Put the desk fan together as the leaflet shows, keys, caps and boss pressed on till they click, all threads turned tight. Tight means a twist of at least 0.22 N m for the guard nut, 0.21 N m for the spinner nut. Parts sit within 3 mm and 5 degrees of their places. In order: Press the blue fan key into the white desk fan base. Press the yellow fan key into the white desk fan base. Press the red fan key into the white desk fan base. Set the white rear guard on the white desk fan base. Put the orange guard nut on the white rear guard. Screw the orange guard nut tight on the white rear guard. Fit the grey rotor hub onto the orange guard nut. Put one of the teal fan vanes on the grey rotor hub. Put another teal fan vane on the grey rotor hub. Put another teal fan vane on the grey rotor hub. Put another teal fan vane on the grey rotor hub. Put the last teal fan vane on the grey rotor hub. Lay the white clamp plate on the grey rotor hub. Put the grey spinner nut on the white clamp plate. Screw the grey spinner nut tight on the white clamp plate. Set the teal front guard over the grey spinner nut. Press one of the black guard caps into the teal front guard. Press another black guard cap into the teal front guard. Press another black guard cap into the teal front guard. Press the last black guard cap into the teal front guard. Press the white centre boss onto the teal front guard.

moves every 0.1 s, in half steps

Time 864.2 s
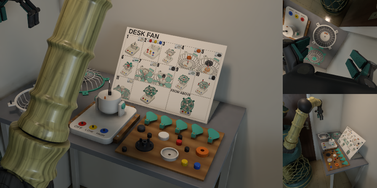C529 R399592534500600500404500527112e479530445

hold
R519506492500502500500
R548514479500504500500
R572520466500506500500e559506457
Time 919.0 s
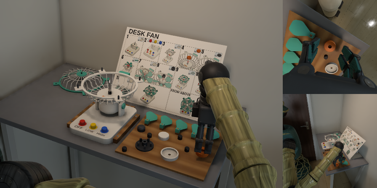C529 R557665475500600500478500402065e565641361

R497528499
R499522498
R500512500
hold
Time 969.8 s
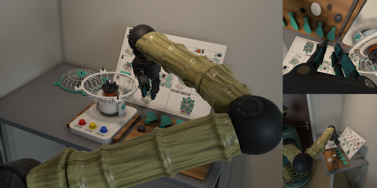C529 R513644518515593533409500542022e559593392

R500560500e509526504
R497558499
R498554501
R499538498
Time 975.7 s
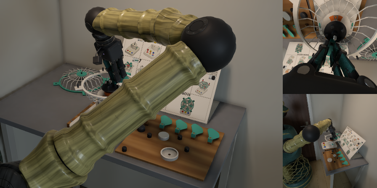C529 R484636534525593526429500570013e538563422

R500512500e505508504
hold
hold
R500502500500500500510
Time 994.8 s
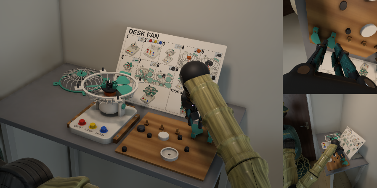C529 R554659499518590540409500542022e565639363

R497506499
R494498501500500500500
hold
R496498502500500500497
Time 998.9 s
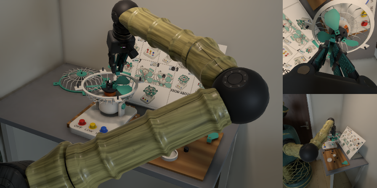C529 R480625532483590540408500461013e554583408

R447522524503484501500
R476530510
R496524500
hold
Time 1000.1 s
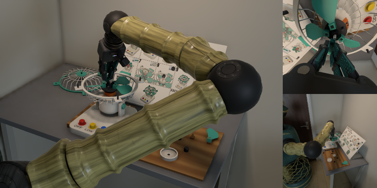C529 R473635535480590539411500455013e553583414

R499518498500498500500
hold
hold
R498500501
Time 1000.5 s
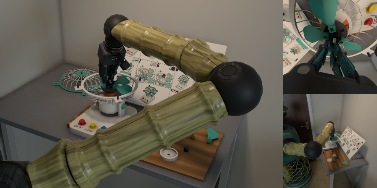C529 R473637535480590539411500454013e553584414

hold
hold
hold
hold
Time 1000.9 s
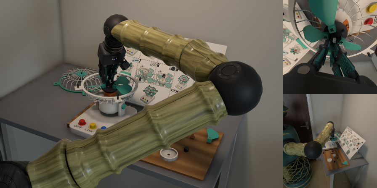C529 R473637535480590539411500454013e553584414

R499500498500500500510
R499500498500500500506
hold
hold
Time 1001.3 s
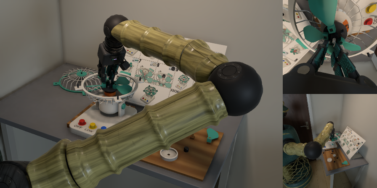C529 R473637535480590539411500454019e553584414

R498488501
R498472501e496496502
R507458496500502500500e499498494
R522454490500506500500
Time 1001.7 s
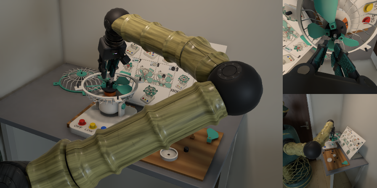C529 R475631534480590540411500455019e553583413

R546462480500512500503
R572480466500520500500
R591492458500524500500e525540432
R595496456499524498500e526548434
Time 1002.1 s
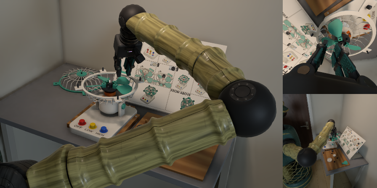C529 R491626527486589542405500468022e557588401

R593498457497524499500e522548436
R593498457499526498500e519550438
R595502456499526498500e518554440
R593514457499526498500
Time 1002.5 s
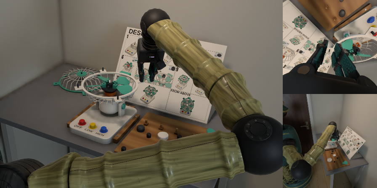C529 R509626519493590544401500484022e562600387

R589526459499526498500
R587536458499526498500
R585544459499526498500
R583548460499526498500
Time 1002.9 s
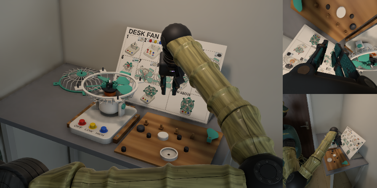C529 R531635509502590544400499506022e565615375

R581550461499526498500
R581550461499524498500
R581552461499524498500
R581552461499526498500
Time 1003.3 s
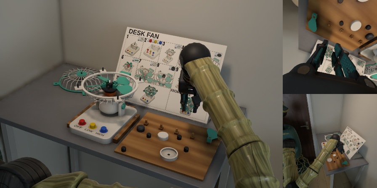C529 R547645502509590543402499521022e566632366

R581548461499526498500
R579546462499524498500
R564544468499520498500e492548472
R541540478499514498500e493528479
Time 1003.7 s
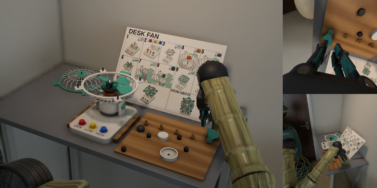C529 R565656494516590541408499539022e564646359

R519528490499508498500
R505510497
hold
R494498501499500498500
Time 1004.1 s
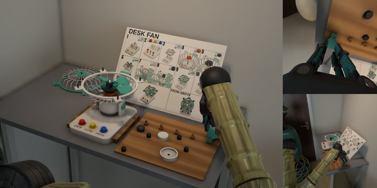C529 R567659493518590540409499541022e564648357

hold
hold
R498498501
hold
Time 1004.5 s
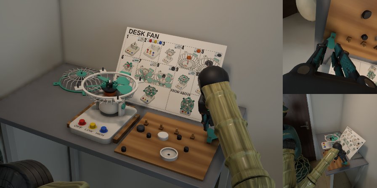C529 R566659493518590540409500541022e564647358

R500500500
hold
hold
hold
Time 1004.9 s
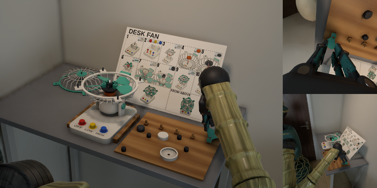C529 R566659493518590540409500541022e564648357

R496510500500500500497
R494520501
R496524500
R497522499
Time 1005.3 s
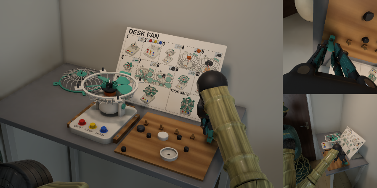C529 R566663493518590540409500541019e563649357

R499520498
R500516500
hold
R497500499
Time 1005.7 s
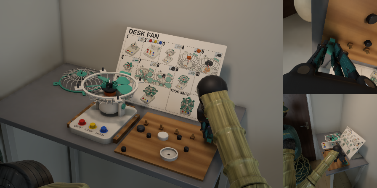C529 R566666493518590540409500541019e563650356

R497498499500500500481
hold
hold
hold
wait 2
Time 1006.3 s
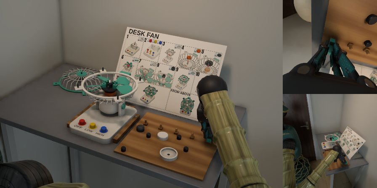C529 R566666493518590540409500541013e563650356

R498482501
R496466502
R488454504499490498500
R474450507499474498500
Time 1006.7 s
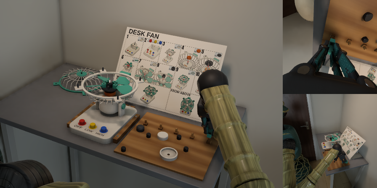C529 R565662493517590540408500540013e564648357

R453446514500452500500
R436446521501432502500
R428450523501422502500
R428450523498420501500
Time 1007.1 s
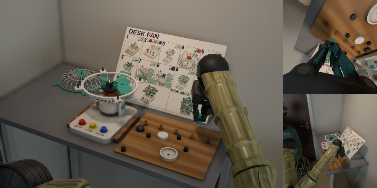C529 R555650496501590544400500501013e565642361

R430450522498420501500
R427450521501420502500
R427450521501420502500
R427448521499420503500
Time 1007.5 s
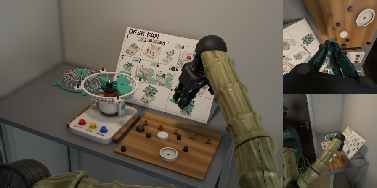C529 R537638501473590535421501438013e566628369

R427450521498420501500
R427452521500420500500
R427458521500420500500
R427466521499422503500
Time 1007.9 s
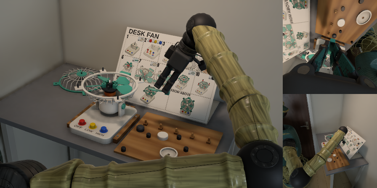C529 R522628505459590513470501404013e564609384

R425476522499422503500
R425484522500422500500
R424492523500420500500e478448595
R424498523498420501500e476458599
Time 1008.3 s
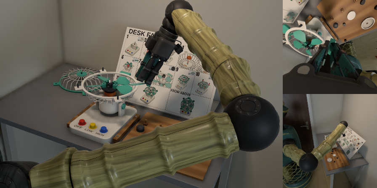C529 R506624509458590487530500405013e560595403

R426504523498422501500
R426502523500422500500
R424500523500422500500
R424502523500422500500
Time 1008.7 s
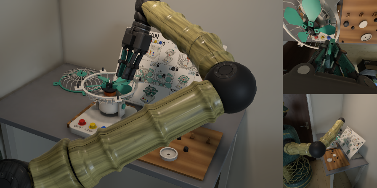C529 R490625514473590465578500438013e552586425

R426504523501424502500e445448584
R434508521501432502500e436430566
R455518513500454500500e455454542
R478528505500478500500e483490523
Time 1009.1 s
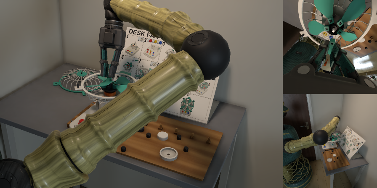C529 R476627518492590456598499482013e540575439

R496524502
hold
R497498499502500499500
hold
